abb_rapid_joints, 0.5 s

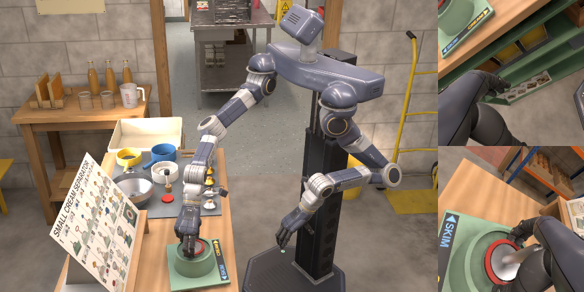R joints -14 67 -64 35 57 -48 0, 624 150 93, 0 -1 -100, 71 71 -1, 69, tips 15 4 124, 24 88 125, 6 87 125, -10 43 56, -22 42 51. L joints -40 -39 47 126 37 -75 -21, 264 256 38, -23 7 -97, -89 39 23, 96, tips 15 12 123, 21 -106 124, 4 -106 125, -13 -107 122, -28 -104 102. Torso joints 619. Base. Camera 1122 1143 1093, -46 -74 -49, -85 53 -2
T_ROB_R: MoveAbsJ [-13.5,67.5,-64.3,34.8,56.6,-48.3,-0.3], vmax, fine, tool0;
T_ROB_R: g_MoveTo 68.7;
T_ROB_R: Set_thumb [14.7,3.8,124.1];
T_ROB_R: Set_index [23.8,87.6,125.4];
T_ROB_R: Set_middle [6.3,87.3,125.2];
T_ROB_R: Set_ring [-10.2,42.6,56.0];
T_ROB_R: Set_little [-22.2,42.1,51.0];
T_ROB_L: MoveAbsJ [-40.0,-38.8,47.2,125.9,37.3,-74.9,-20.6], vmax, fine, tool0;
T_ROB_L: g_MoveTo 96.0;
T_ROB_L: Set_thumb [15.0,12.1,123.1];
T_ROB_L: Set_index [21.1,-105.7,124.2];
T_ROB_L: Set_middle [4.0,-106.2,125.3];
T_ROB_L: Set_ring [-12.5,-106.9,121.6];
T_ROB_L: Set_little [-28.1,-104.4,102.2];
Set_torso [619.2];
Set_base [0.0,0.0,0.0];

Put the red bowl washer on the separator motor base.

T_ROB_R: MoveAbsJ [-13.5,67.4,-64.2,34.8,56.6,-48.3,-0.4], vmax, fine, tool0;
T_ROB_R: g_MoveTo 83.0;
T_ROB_R: Set_thumb [14.6,-3.3,124.1];
T_ROB_R: Set_index [23.9,96.0,125.4];
T_ROB_R: Set_middle [6.3,96.4,125.3];
T_ROB_R: Set_ring [-10.2,42.6,59.0];
T_ROB_R: Set_little [-21.2,40.0,53.0];
Set_base [0.0,0.1,0.0];
